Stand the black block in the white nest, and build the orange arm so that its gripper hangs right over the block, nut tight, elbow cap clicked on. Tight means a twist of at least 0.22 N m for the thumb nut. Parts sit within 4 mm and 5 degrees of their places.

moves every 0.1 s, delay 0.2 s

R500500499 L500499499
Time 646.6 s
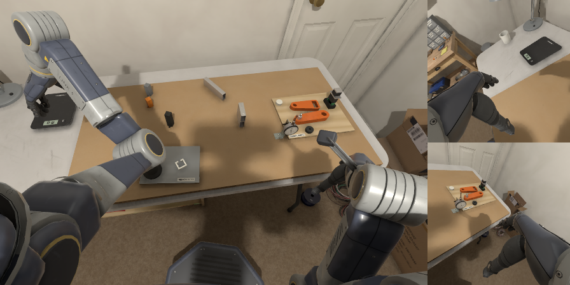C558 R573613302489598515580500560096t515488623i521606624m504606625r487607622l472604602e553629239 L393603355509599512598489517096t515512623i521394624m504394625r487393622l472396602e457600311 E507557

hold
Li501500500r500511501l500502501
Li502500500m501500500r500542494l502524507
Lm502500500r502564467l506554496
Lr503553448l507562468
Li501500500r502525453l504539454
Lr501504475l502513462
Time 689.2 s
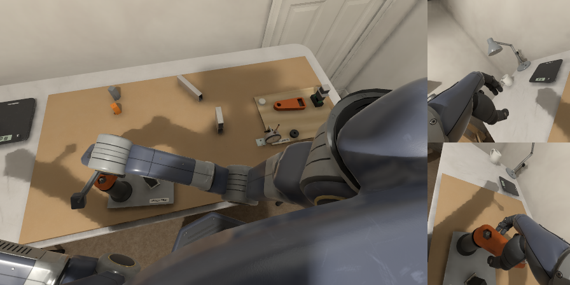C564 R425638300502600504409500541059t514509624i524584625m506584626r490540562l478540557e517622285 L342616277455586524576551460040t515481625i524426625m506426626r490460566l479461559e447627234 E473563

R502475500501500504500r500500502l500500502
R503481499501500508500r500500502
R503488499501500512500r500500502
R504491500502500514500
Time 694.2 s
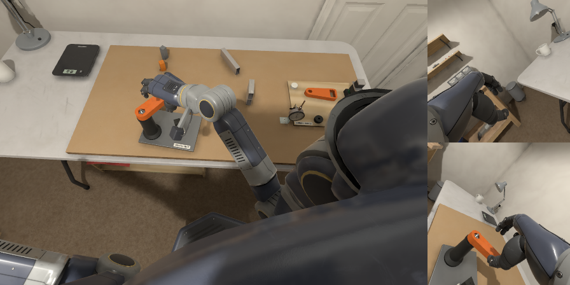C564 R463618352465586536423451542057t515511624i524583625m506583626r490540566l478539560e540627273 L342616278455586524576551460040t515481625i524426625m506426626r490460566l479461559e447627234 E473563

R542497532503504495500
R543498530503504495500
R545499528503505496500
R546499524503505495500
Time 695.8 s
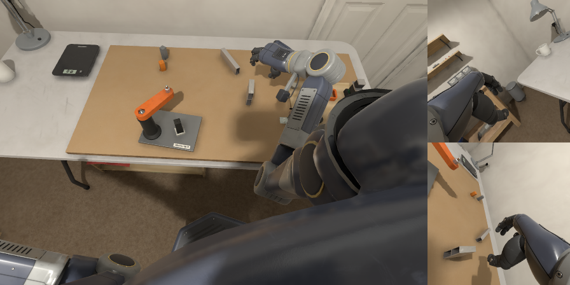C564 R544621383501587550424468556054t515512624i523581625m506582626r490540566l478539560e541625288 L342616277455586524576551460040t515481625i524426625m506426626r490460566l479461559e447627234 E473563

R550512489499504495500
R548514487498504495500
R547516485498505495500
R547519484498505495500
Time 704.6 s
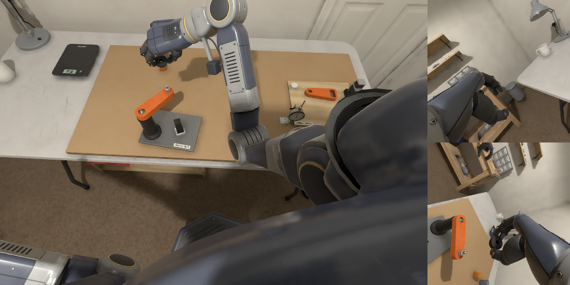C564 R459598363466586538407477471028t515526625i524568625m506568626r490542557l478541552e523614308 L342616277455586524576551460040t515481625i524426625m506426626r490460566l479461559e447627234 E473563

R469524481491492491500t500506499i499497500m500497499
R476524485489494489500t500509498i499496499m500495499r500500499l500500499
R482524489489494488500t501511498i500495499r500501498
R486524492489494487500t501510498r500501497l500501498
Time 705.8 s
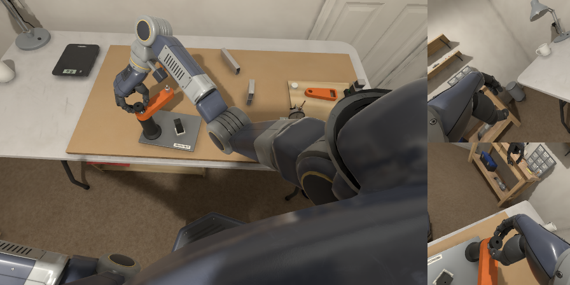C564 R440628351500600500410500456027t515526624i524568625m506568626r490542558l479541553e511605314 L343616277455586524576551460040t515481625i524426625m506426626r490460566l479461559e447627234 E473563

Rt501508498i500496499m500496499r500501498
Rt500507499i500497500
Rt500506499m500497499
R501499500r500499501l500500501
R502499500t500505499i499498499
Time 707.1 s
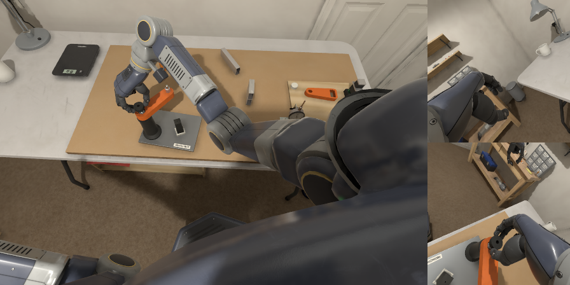C564 R440629351500600500410500456027t515526624i524568625m506568625r490541560l479541555e511605314 L342616277455586524576551460040t515481625i524426625m506426626r490460566l479461559e447627234 E473563

R501504499t501513497i499493498m500493498r500501498l500501498
R501504499t501510498i499495499m500494498r500501498
R501504499t500507499i499496499m500496499
R501503499t500506499i499497499m500497499
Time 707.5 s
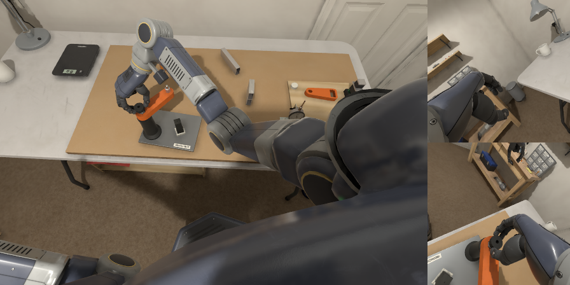C564 R440630351500600500410500457026t515527624i525568626m506568626r490542557l478542552e511605314 L342616277455586524576551460040t515481625i524426625m506426626r490460566l479461559e447627234 E473563

R502503499t500505499i499498499r500500501l501499501
R502502499t501504499i499499500m500498499r500499502l501499502
R501502500t501503499r500499503l501499503
R501502499t501504499r500499503
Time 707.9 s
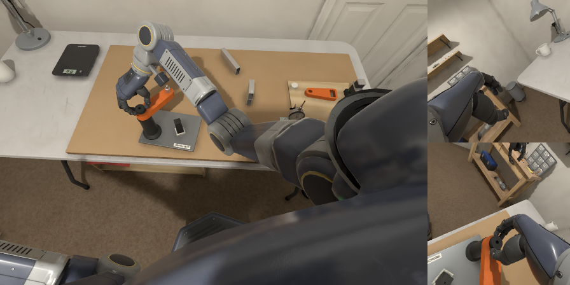C564 R440632351500600500410500456027t515526625i524568625m506568626r490543556l478542552e511606313 L342616277455586524576551460040t515481625i524426625m506426626r490460566l479461559e447627234 E473563

Rt501506499i500497499m500497499
Rt501509498i500496499m500496499r499500500l500500499
Rt501511498i500496499m500495499r499501498l500500498
R501500499i499496499
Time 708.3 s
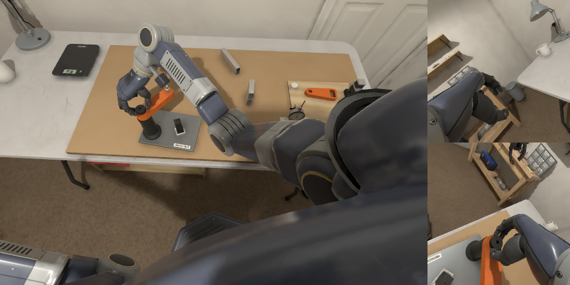C564 R440633351500600500410500457027t515526624i524568625m506568625r490542559l478541553e512606313 L342616277455586524576551460040t515481625i524426625m506426626r490460566l479461559e447627234 E473563

Rt501513497i499494499m500494498r500501498l500501498
R501499499500503500500t502518495i499492498m500491497r500501498
R501499498500509500500t502517495
R501499498500526500500
R501499499500544500500t503516496r500500499
R501499499500553501500
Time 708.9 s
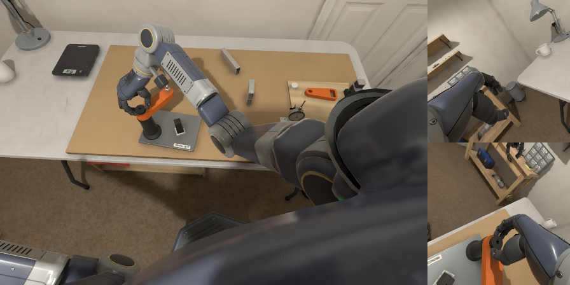C564 R440633351500600500407500462026t514527624i524567625m506568625r490543557l478542552e512607312 L343616277455586524576551460040t515481625i524426625m506426626r490460566l479461559e447627234 E473563

R501499499500555501500m499492497l500500499
R500499499500554500500t503515496
R500499499500554500500i499494498
R501499499500555500500m500493498
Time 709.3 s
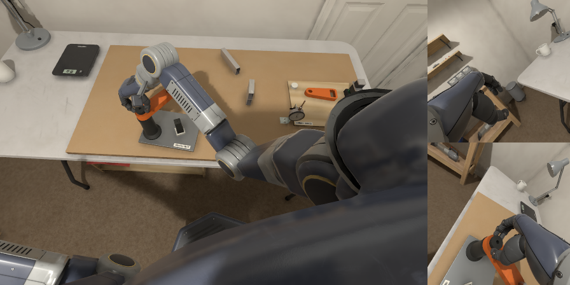C564 R440633351500600500406500534026t514527624i524567625m506568625r490543556l478542551e517617300 L342616277455586524576551460040t515481625i524426625m506426626r490460566l479461559e447627234 E473563

R501499500500555500500
R500499500500555500500t503515496i498492498m500492497
R500499500501555500500t503517495m500491497
R501499500501554500500
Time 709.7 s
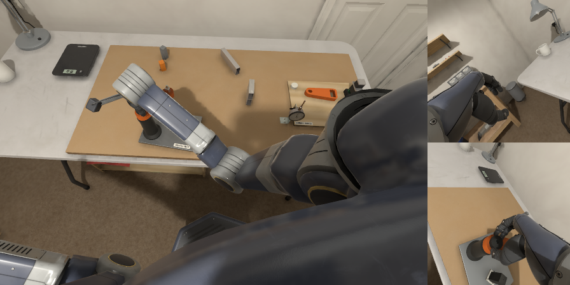C564 R440633351499600499469501595026t515527624i525568625m506568625r490543556l478542551e509616293 L342616277455586524576551460040t515481625i524426625m506426626r490460566l479461559e447627234 E473563

R501499500500554500500t503518495i499491498
R501499500499555500500
R501499500500551499500t502514497i499493499m500494498
R501499500500530499500t501505499i499498499m500498499
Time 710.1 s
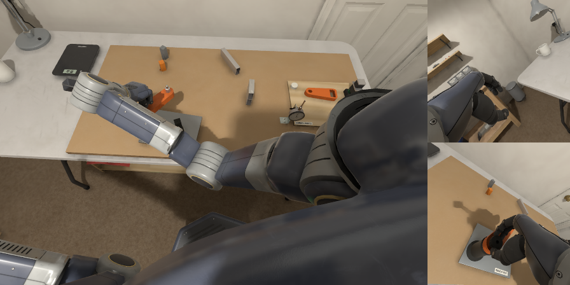C564 R440633351499600500539501592026t515527624i524568625m506567625r490543556l478542551e497608293 L342616277455586524576551460040t515481625i524426625m506426626r490460566l479461559e447627234 E473563

R502499500500504500500t500499500i499501500m500501500
R502499500500476500500t501498500i500503500m500502500
R502499500500456500500t501497500i500504500m500503500
R502499499500448500500t500497500i500505500m500504500
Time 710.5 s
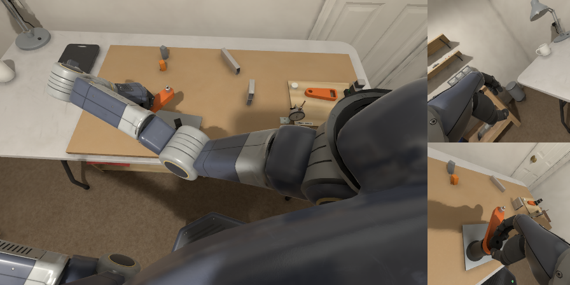C564 R440633351500600500575500566027t515525624i524568625m506568625r490543556l478542551e487597295 L343616277455586524576551460040t515481625i524426625m506426626r490460566l479461559e448627234 E473563

R502499499500446500500t499494500i500505500m500506500r500498504l501498504
R501500499500446500500r500499504l500499503
R501500500501446500500r500498507l501498506
R501499500501446501500
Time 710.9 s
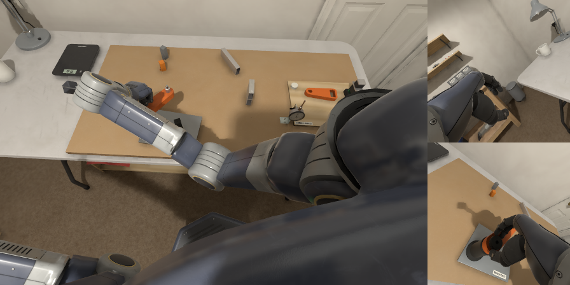C564 R440632351500600500512501599036t515521624i524573625m506573625r490542557l478541551e502612293 L343616277455586524576551460040t515481625i524426625m506426626r490460566l479461559e447627234 E473563

R501499500500446501500r500500504l501500502
R501500500500446500500r500500502l500500502
R502500500500446500500r500500502
R501499500500446501500i500501500
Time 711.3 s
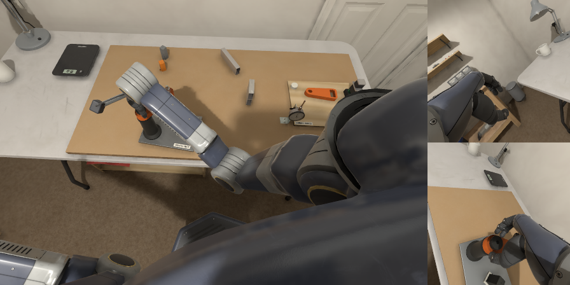C564 R440632351500600500435500576042t515518624i524575625m506576625r490541563l479539557e514618294 L342616277455586524576551460040t515481625i524426625m506426626r490460566l479461559e447627234 E473563

R501499500500446501500t500501500r500500502l501500502
R501499500500446500500t501506499i499498500m500498500r500500501l501500501
R501499500499450500500t500504500i500497500m501497500
R501498500499468500500t501507499i499497500r500500499
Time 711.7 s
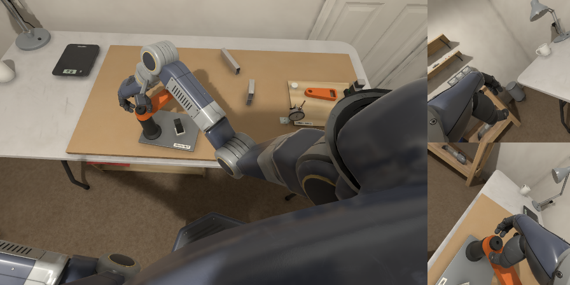C564 R440633351500600501400500495043t515518624i524576625m506576625r490541566l479539559e514612308 L342616277455586524576551460040t515481625i524426625m506426626r490460566l479461559e447627234 E473563

R501498499499487500500t501516497i499492499m500492498r500500497l500500498
Rt500503500i500496500m500495500r500499500l500500501
R502499499500502500500t500497501i501497501r500500501l500500501
R501499499500504500500t500503499i500499500
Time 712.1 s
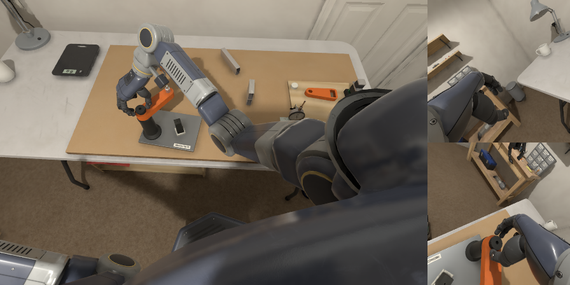C564 R440632351500600500410500457032t515524624i523572625m507572625r490541565l479539559e512606313 L343616277455586524576551460040t515481625i524426625m506426626r490460566l479461559e447627233 E473563

R501499499500508500500t502521494i499492498m500492497r500501498l500500498
R501500499500525500500t503534487i498485495m499485494r500500497
R500500499500544500500t503531489l501500497e508524470
R500499499500553500500t503527491i499487496m499486495r500500497l501501497
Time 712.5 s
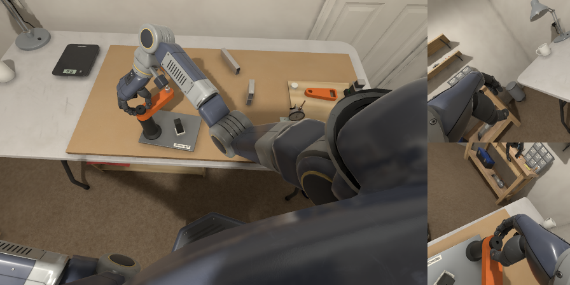C564 R440632351500600500407500463028t515525624i523568625m507569625r490541566l479539559e513607312 L343616277455586524576551460040t515481625i524426625m506426626r490460566l479461559e447627234 E473563

R500499500500554501500t503529489i498486496m500485494r500500497
R500499500500554501500t504530489l500500498
R501499500500554500500t503528490i498487497m499486495r500500497l500500498
R501499500500554500500t503525491i498489497m499487495l500500498
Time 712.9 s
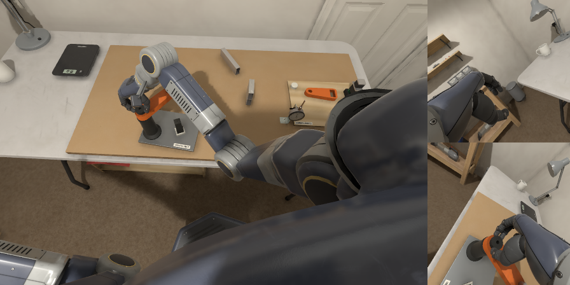C564 R440632351500600500406500533025t515527624i524567625m506568625r490541562l479540555e516617299 L342616277455586524576551460040t515481625i524426625m506426626r490460566l479461559e447627234 E473563

R501500500500554500500t503522493i499490497m499488496r500501497l500501498
R501500500500555500500t502519494i499491497m500491497l500501498
R501499500500555500500t502517495i499492498r500501498l500501498
R502499500500554500500t502516495i499493498r500501498
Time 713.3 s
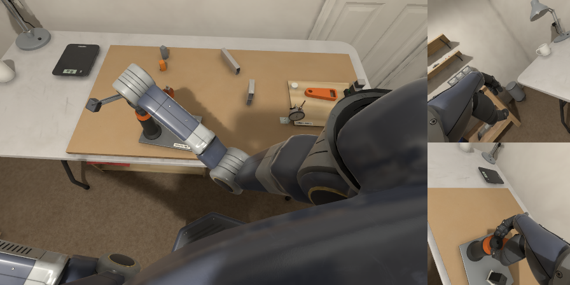C564 R440632351499600499460500591026t515527624i524567625m506568625r490541559l479540553e512618293 L342616277455586524576551460040t515481625i524426625m506426626r490460566l479461559e447627234 E473563

R502499500500554500500l500501499
R502499500500554500500t501518495r499501499
R502499500500550500500t501521494i498491498m499489497r499501499
R502499499500531500500t502523493i498490498m499489496
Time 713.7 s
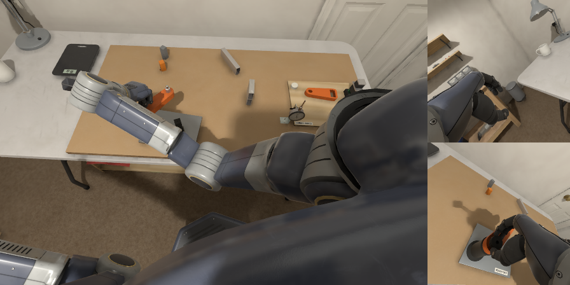C564 R440632351499600500540500592026t516526624i524567625m507568625r490542556l478541551e496608293 L343616277455586524576551460040t515481625i524426625m506426626r490460566l479461559e447627234 E473563

R502499499500511500500t502525492i498489497m499488496r500501500
Rt502524493
hold
R502499499500500500500t501522493i499490497m500489496
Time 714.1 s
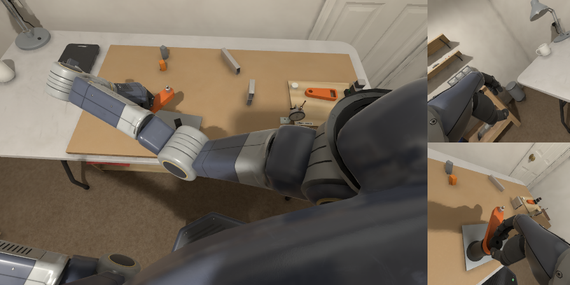C564 R440632351499600501578500563026t515527624i524567625m506568625r490543556l478542551e486596295 L343616277455586524576551460040t515481625i524426625m506426626r490460566l479461559e448627234 E473563

hold
hold
hold
R502499499500497501500t501519495i498491498m499490497
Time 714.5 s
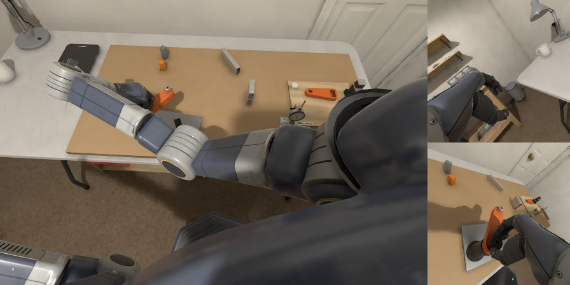C564 R440632351500600501579500562026t516527624i524567625m506568625r490543556l478542551e486596295 L343616277455586524576551460040t515481625i524426625m506426626r490460566l479461559e448627234 E473563

R502500499499492500500t500508498i499496499m500496499
R502500500499474500500t500499500i500501500m500501500
R502500500500455500500t499498500i500502500m500502500
R502500499501447500500t499497500i500503500m500503500
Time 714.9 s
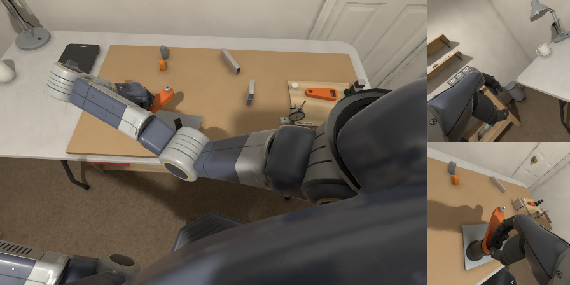C564 R440632351500600500572500569027t516526624i524568625m506568625r490543556l478542551e487597295 L343616277455586524576551460040t515481625i524426625m506426626r490460566l479461559e448627234 E473563

R502500499500445500500t499497500i500504500m500504500
R501500500500445501500t499494500i500506500m500506500r500498503l501498502
R501499500501446501500i500504500r500497504l500499503
R501499499501446501500i500503500r500498506l501498506
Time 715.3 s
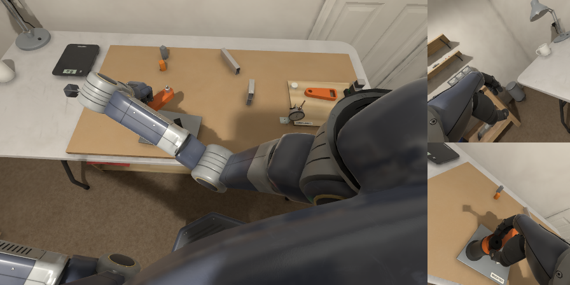C564 R440632351500600499502501600034t516522624i524572625m506572625r490543556l478542551e502612292 L343616277455586524576551460040t515481625i524426625m506426626r490460566l479461559e447627234 E473563

R501499499500446500500l500499504
R501499500500446501500r500500503
R500499500500446501500r500500502l500500502
R501499500500446501500r500500502
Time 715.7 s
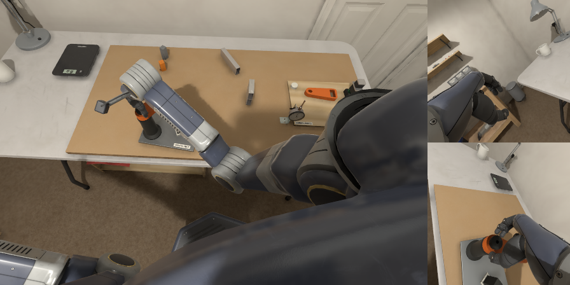C564 R440632351501600500428501570042t515518624i524576625m506576625r490540562l478540556e514618294 L342616277455586524576551460040t515481625i524426625m506426626r490460566l479461559e447627234 E473563

R501499500500446501500t500501500r500500503l501499503
R501499500500446501500t500506500i500498500m500498500r500500502l501499501
R501499499499449501500t500503500i500497500m500497500r500500502l501500501
R501498499499467501500t501507499i499497500m500497499r500500501
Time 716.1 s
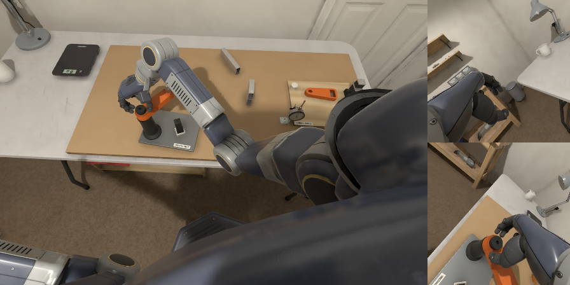C564 R440633351500600501400500495042t515518624i524576625m506576625r490540565l479539559e515614304 L342616277455586524576551460040t515481625i524426625m506426626r490460566l479461559e447627234 E473563

R501499500499487500500t501516497i499492499m500492498r500500497l500501498
R501500499500498500500t500504500i500496500m500496500r500500501l500500501
R501499499500502500500t500496500i500496500m500497501r500500501
R500499498500504500500t500506499m500499500r500500501l500499501
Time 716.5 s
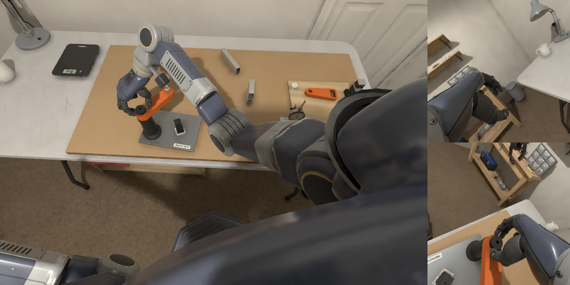C564 R440633351500600500410500456029t515526624i523570625m506570624r490540564l479540558e511606313 L342616277455586524576551460040t515481625i524426625m506426626r490460566l479461559e447627234 E473563

R500499499500508500500t502523493i499490498m500491497r500500497l500500498
R501500499500525500500t504537485i498483494m499484493
R500500499500544500500t504537484i498483494m499483493r500500497l501500497
R500499499500553501500t504536485i498482494m499483493r500500497l501501497
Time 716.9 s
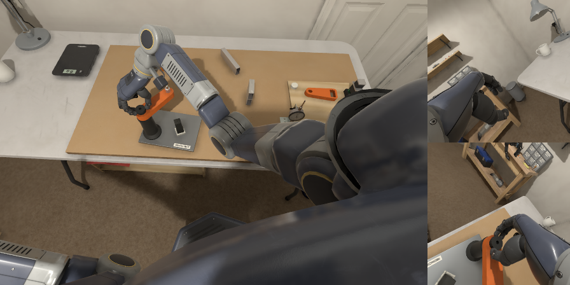C564 R440633351500600500406500467026t515527624i524568625m506569624r490540565l479539558e512607312 L343616277455586524576551460040t515481625i524426625m506426626r490460566l479461559e447627234 E473563

R500499500500555501500t504533487i498484495m500484494
R500499500500555500500t504530489i498485496m500485495r500500497l501501498
R500499500500554500500t504526491i498488497m500488496r500500497l500500498
R501499500500554501500t504521493i498491497m500491497l500500498
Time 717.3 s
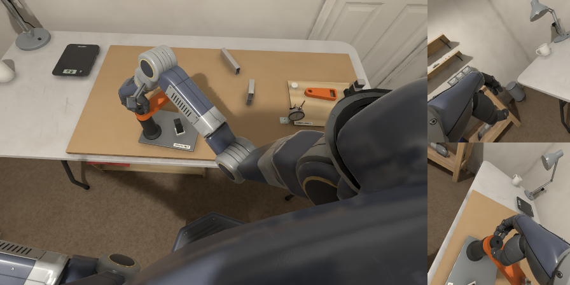C564 R440633351500600500410500543025t514528624i524567625m505568624r490540561l479540555e516617300 L342616277455586524576551460040t515481625i524426625m506426626r490460566l479461559e447627234 E473563

R501499500501555500500t503517495i498493498m501493498r500501497l500500498
R501499500500555500500t503514496i498494498m501494498l500501498
R501499500500555500500t502513497
R501499500500555499500t502515496i499492498m500492498r500501499
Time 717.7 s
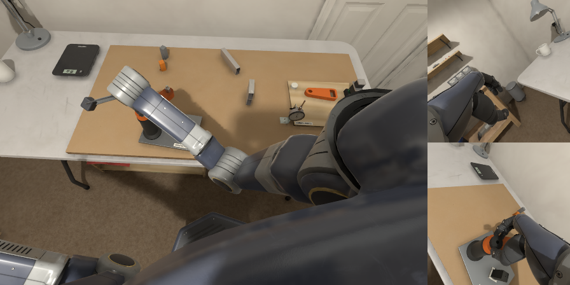C564 R440633351500600500469500595026t515527624i524568625m506569625r490541558l479540553e512617293 L342616277455586524576551460040t515481625i524426625m506426626r490460566l479461559e447627234 E473563

R501499500500554499500t502520494i499490498m499490497l500501499
R502499500500554500500t503524492i499489497m499489496r499501499
R502499500500550500500t502518495i499491498m500492497
R502499499500529500500t501506498i499498499m501498499r500500501
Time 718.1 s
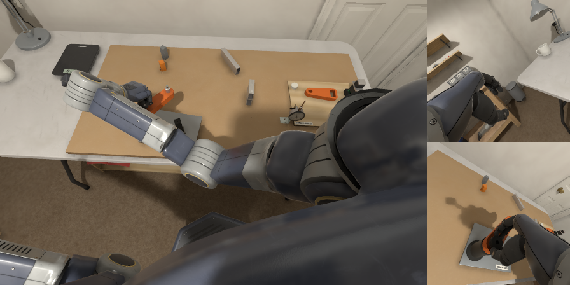C564 R440633351500600500549501587026t515527624i524567625m506568625r490542557l478541551e496607293 L343616277455586524576551460040t515481625i524426625m506426626r490460566l479461559e447627234 E473563

R502499499500504500500t500499500i499501500m501501500r501499501l500499501
R502499500500477500500t500498500i499503500m500502500
R502500500500456501500t500497500i500504500m500504500
R502500499501447501500t499497500i500505500m500505500
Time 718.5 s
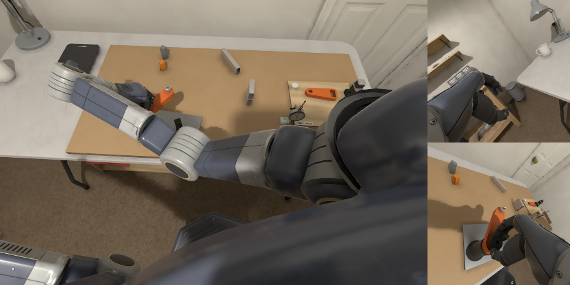C564 R440632351500600500572500570029t515525624i524569625m507570625r490541557l478541551e487597295 L343616277455586524576551460040t515481625i524426625m506426626r490460566l479461559e448627234 E473563

R502499499501445500500t499494500i500504500r500499502l501499503
R501499499501446500500i500503500m500503500r499501504
R501500500500446500500i500502500r499499506
R501500500500446500500r500499504l501498503
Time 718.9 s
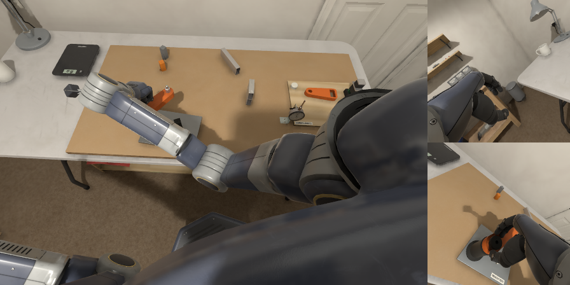C564 R440632351500600500501500600039t515520624i524574625m507574625r491540558l478540553e502612293 L343616277455586524576551460040t515481625i524426625m506426626r490460566l479461559e447627234 E473563

R501500499501446500500r500498503l501498503
R501500499500446501500r500500502
R501499500500446501500
R501499501500446501500r500501501l500500501
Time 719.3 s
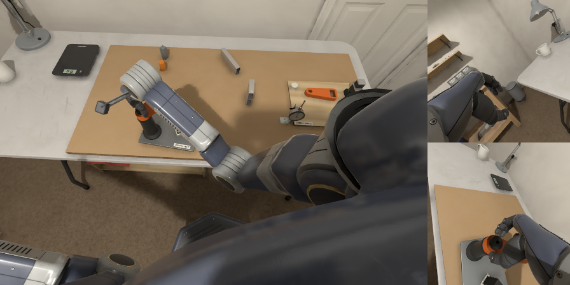C564 R440633351501600500428500569042t515518624i524575625m507576625r490539564l479538557e514618294 L342616277455586524576551460040t515481625i524426625m506426626r490460566l479461559e447627234 E473563

R501499500500446500500i500501500r500501502l500501502
R501499500500446500500t501507500i500498500m500498500r500501501l500501501
R501499500499450500500t500503500r500500501l500501501
R502499499499468500500t501507499i500496500m500497500r500500499
